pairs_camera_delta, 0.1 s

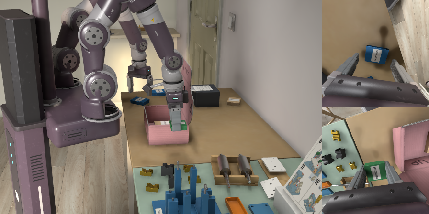R 49 58 1382, 6 94 35, -7 -34 94, 53. L -96 -73 1905, 2 93 38, -88 -17 45, 92. Base. Camera 646, 1 -94 -34

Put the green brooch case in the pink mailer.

R: position x=-19 y=-22 z=+58 rotation rx=+0.0 ry=-1.6 rz=+0.0 grip=-2 | L: position x=+0 y=+0 z=+0 | base forward=+0 left=+0 turn_left=+0.0
